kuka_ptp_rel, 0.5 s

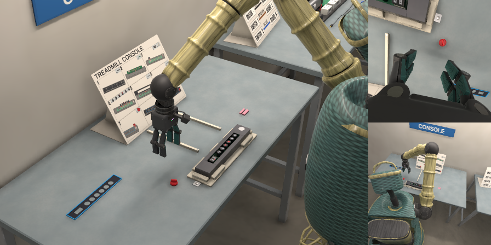R joints 141 4 37 105 -34 -50 66, 668 49 127, -1 -1 -100, 25 97 -1, 70. Torso joints 568. Base. Camera 136 1309 1171, 29 -77 -57, -94 -35 0

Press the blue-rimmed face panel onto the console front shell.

PTP_REL {A1 -10.71, A2 -0.84, A3 9.58, A4 -14.02, A5 -8.55, A6 -10.45, A7 -34.34}
SET_torso({t1 -1.8})
